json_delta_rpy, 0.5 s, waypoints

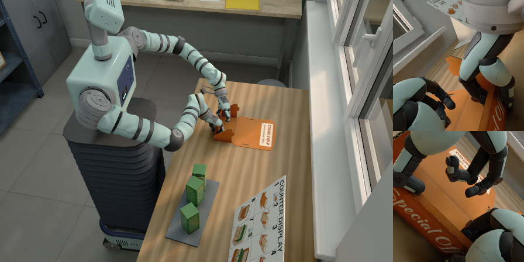R 441 86 14, -5 1 -100, 99 -15 -5, 4, tips 12 36 103, 18 52 103, 3 54 104. L 471 141 48, -3 -29 -96, -62 76 -21, 31, tips 13 -9 91, 13 -69 91, 5 -37 62. Base. Camera 520 -1026 1161, -11 69 -71, 99 13 -2

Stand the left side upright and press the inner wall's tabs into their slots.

{"right": {"position": {"x": -0.5, "y": 1.1, "z": -3.7}, "rotation": {"roll": -0.1, "pitch": 0.3, "yaw": 0.1}, "grip": 0.00, "thumb": {"thumb_x": 3.1, "thumb_y": 18.3, "thumb_z": -9.1}, "index": {"index_x": -0.2, "index_y": -7.9, "index_z": -2.2}, "middle": {"middle_x": 0.2, "middle_y": -3.4, "middle_z": -0.9}}, "left": {"position": {"x": -1.1, "y": -0.2, "z": -16.5}, "rotation": {"roll": -0.2, "pitch": 0.1, "yaw": 0.0}, "thumb": {"thumb_x": -1.2, "thumb_y": 0.2, "thumb_z": 0.3}, "index": {"index_x": -0.6, "index_y": 0.1, "index_z": -0.1}, "middle": {"middle_x": 0.0, "middle_y": 0.0, "middle_z": 0.1}}, "base": {"forward": 0.0, "left": -0.1, "turn_left": 0.0}}
